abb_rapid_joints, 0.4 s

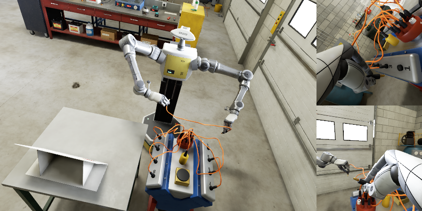R joints 116 54 -129 90 -132 -45 -84, 607 -40 324, -25 69 -68, 59 67 45, 0, tips 17 39 134, 19 59 135, 7 48 68, -11 46 60. L joints 13 89 -41 108 1 -1 58, 613 459 153, 50 4 -87, -70 60 -38, 0, tips 17 -41 133, 18 -61 134, 7 -48 68, -11 -46 60. Torso joints 773. Base. Camera 1638 -109 1200, -75 1 -66, -12 98 14
T_ROB_R: MoveAbsJ [116.2,54.0,-129.3,90.2,-132.3,-44.6,-83.5], vmax, fine, tool0;
T_ROB_R: g_MoveTo 0.0;
T_ROB_R: Set_thumb [16.6,38.7,133.5];
T_ROB_R: Set_index [18.5,58.9,134.7];
T_ROB_R: Set_middle [7.0,48.3,67.7];
T_ROB_R: Set_ring [-10.8,46.2,60.0];
T_ROB_L: MoveAbsJ [12.9,89.4,-40.9,107.6,1.1,-1.5,58.3], vmax, fine, tool0;
T_ROB_L: g_MoveTo 0.0;
T_ROB_L: Set_thumb [17.1,-41.1,133.3];
T_ROB_L: Set_index [17.7,-61.5,134.4];
T_ROB_L: Set_middle [7.5,-48.1,67.7];
T_ROB_L: Set_ring [-11.2,-46.2,60.5];
Set_torso [772.5];
Set_base [0.0,0.0,0.0];

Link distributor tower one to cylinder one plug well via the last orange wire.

T_ROB_R: MoveAbsJ [111.7,51.6,-128.1,87.9,-127.2,-48.4,-72.0], vmax, fine, tool0;
T_ROB_R: Set_thumb [18.6,71.6,117.5];
T_ROB_R: Set_index [23.7,27.7,117.4];
T_ROB_R: Set_middle [7.0,48.3,68.5];
T_ROB_R: Set_ring [-10.8,45.4,60.6];
T_ROB_L: MoveAbsJ [13.2,73.8,-38.2,99.6,-4.2,-2.6,51.3], vmax, fine, tool0;
T_ROB_L: g_MoveTo 0.4;
T_ROB_L: Set_thumb [21.1,-74.0,117.1];
T_ROB_L: Set_index [23.8,-29.6,117.4];
T_ROB_L: Set_middle [7.4,-47.6,68.5];
T_ROB_L: Set_ring [-11.1,-45.4,60.8];
Set_base [0.0,0.1,0.0];
